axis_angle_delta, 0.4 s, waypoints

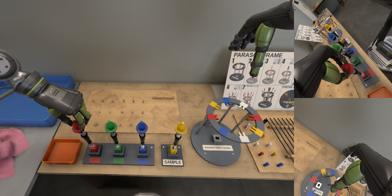R 423 -252 412, 0 0 -100, 100 0 0, 96, tips 15 -12 123, 21 106 124, 4 106 125, -13 107 122, -28 104 102. L 330 219 239, -1 0 -100, 10 99 0, 17, tips 15 -30 124, 24 -63 126, 6 -61 125, -10 -40 62, -21 -39 56. Base. Head 0 49. Camera 100 1 620, 66 0 -75, 0 -100 0

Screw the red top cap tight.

right position: 0.0 0.0 0.0; rotation: 0.84 -0.23 -0.48 0.1
left position: -0.1 -0.2 0.1; rotation: 0.00 0.00 -1.00 48.7; gripper: 0.3; thumb: 0.0 -1.4 -0.4; index: -0.1 0.9 -0.2; middle: 0.0 0.6 -0.2; ring: 0.0 0.0 -0.4; little: 0.0 0.0 -0.3
base: 0.0 0.0 0.0
